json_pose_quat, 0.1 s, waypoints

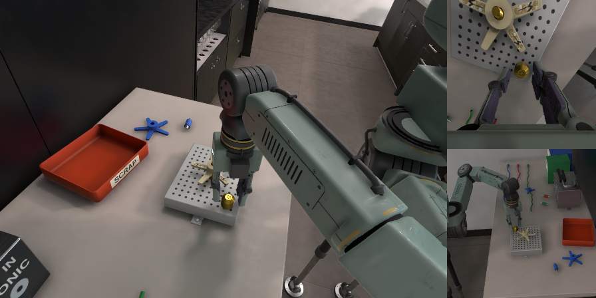R 539 20 73, 0 0 -100, -99 -13 0, 40. Base. Camera 583 367 511, -4 -74 -67, -100 -3 9
{"arm": {"position": [0.539, 0.020, 0.073], "rotation": [0.000, 0.751, -0.660, 0.000], "gripper": 0.040}, "base": [0.000, 0.000, 0.000]}

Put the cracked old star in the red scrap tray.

{"arm": {"position": [0.541, 0.016, 0.097], "rotation": [-0.002, 0.751, -0.660, -0.001]}}
